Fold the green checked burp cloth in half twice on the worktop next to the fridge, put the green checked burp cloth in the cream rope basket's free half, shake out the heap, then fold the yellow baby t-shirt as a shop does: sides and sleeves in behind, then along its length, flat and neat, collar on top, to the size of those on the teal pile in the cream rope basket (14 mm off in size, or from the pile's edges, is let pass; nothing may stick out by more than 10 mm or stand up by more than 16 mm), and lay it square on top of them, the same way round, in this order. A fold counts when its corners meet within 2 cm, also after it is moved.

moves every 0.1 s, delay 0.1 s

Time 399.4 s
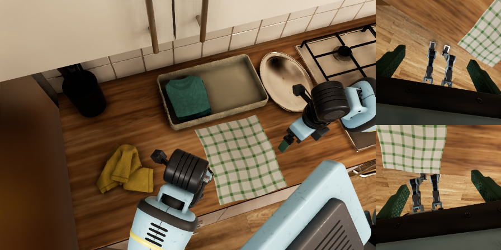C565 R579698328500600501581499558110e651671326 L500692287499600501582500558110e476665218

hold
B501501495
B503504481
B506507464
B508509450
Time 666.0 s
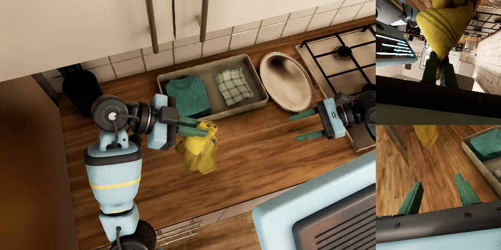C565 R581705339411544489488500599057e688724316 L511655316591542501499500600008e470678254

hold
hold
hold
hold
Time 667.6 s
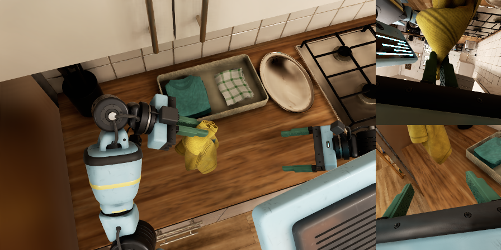C565 R565693315411544509510500600093e681710320 L511655316591542501499500600008e470678254

R487489479500505500500
R489490482500505500500
R491493487500504500500
R494495491
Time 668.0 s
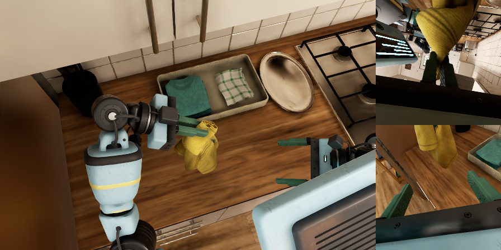C565 R560688307412544516518500598098e673702322 L511655316591542501499500600008e470678254

R497498496500501500500
R499499499500501500503e501497500
R500500500500500500500e502497499
hold
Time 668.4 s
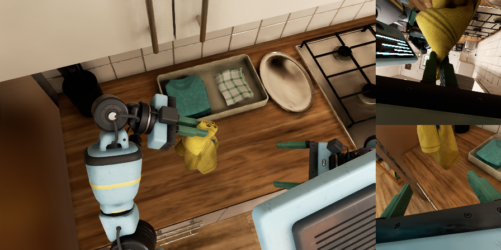C565 R559688305412544518520500598101e671699322 L511655316591542501499500600008e470678254

hold
hold
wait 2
R498503503500497503497
R496506507500494506500
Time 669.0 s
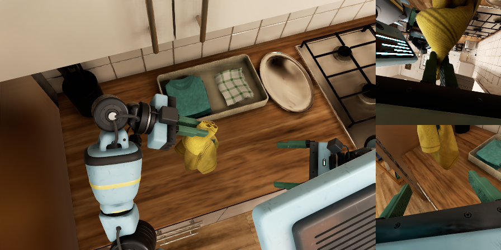C565 R558688305411543517519500598101e671699322 L511654316591542501499500600008e470678254

R495509511499492508494
R494510513499490510492
R493511512500489511495
R492511511500489511493
